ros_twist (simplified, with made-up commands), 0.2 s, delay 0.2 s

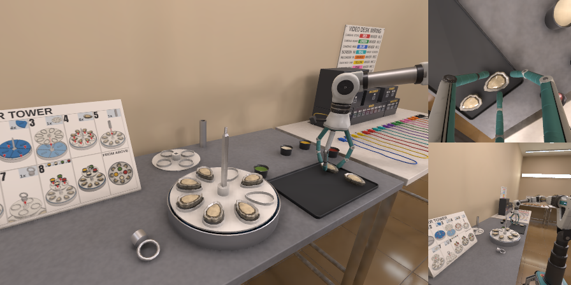R 431 -451 846, -1 -1 -100, 9 -100 1, 58, tips 0 -35 199, 30 18 199, -31 18 200. Base. Camera 185 405 1253, 65 -65 -38, -70 -71 1

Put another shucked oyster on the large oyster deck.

twist: {linear: {x: 0.000, y: 0.000, z: 0.000}, angular: {x: 0.00, y: 0.00, z: 0.00}}
gripper: {position: 0.049}
thumb: {thumb_x: 0.000, thumb_y: 0.018, thumb_z: 0.000}
index: {index_x: -0.015, index_y: -0.010, index_z: 0.000}
middle: {middle_x: 0.010, middle_y: -0.008, middle_z: 0.000}
cmd_vel: {linear: {x: 0.000, y: 0.000}, angular: {z: 0.00}}
